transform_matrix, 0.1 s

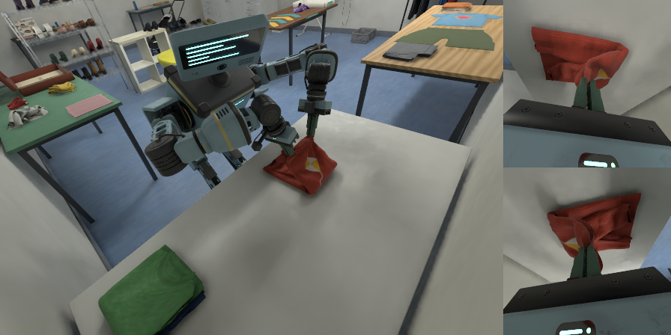R 558 -71 147, 13 37 -92, -99 0 -13, 4. L 556 69 145, 14 -38 -92, 99 0 14, 4. Base. Camera 934 -587 669, -55 49 -67, 73 67 -12
right matrix: 0.047 -0.991 0.125 0.558 -0.929 0.002 0.369 -0.071 -0.366 -0.134 -0.921 0.147; gripper: 0.004
left matrix: 0.051 0.989 0.136 0.556 0.926 0.004 -0.378 0.069 -0.374 0.145 -0.916 0.145; gripper: 0.004
base: 0.000 0.000 0.000

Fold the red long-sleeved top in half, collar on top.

right matrix: 0.080 -0.969 0.232 0.538 -0.931 0.010 0.365 -0.072 -0.356 -0.245 -0.902 0.131; gripper: 0.000
left matrix: 0.093 0.967 0.238 0.536 0.925 0.005 -0.380 0.070 -0.369 0.256 -0.894 0.129; gripper: 0.000
